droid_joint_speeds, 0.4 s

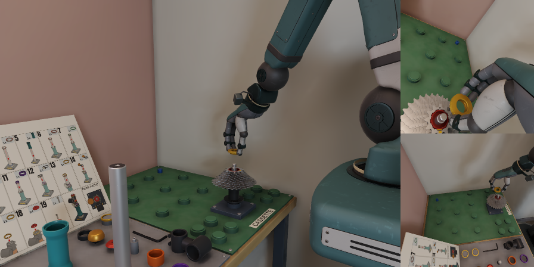R joints 23 6 140 -4 10, 454 -143 176, 5 9 -99, 86 -51 0, 35, tips 15 22 124, 21 72 125, 4 71 125. Torso joints 646. Base. Camera 4 632 405, 58 -79 -20, -81 -59 -1

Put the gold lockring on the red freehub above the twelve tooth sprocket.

[-0.06, 0.07, 0.10, -0.15, 0.02, 0.79, 0.000, 0.000, 0.000, 0.000, 0.000, 0.000, 0.000, 0.000, 0.000, 0.000, 0.000, 0.000, 0.000]
